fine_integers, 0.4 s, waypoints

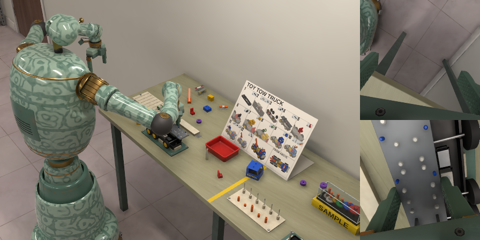R 409 -372 66, 1 0 -100, -98 18 -1, 55. L 479 243 151, 0 0 -100, 98 19 0, 110. Base. Camera -928 -1592 1410, 61 54 -58, 66 -75 0
40927,-37177,6645,-20080,24105,-49,5508,47929,24345,15134,-19959,-24215,-2,11000,0,0,0

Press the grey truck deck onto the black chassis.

38494,-36669,6641,-20140,24168,-185,4510,47923,24345,15135,-19961,-24216,-5,11000,-11,15,-3
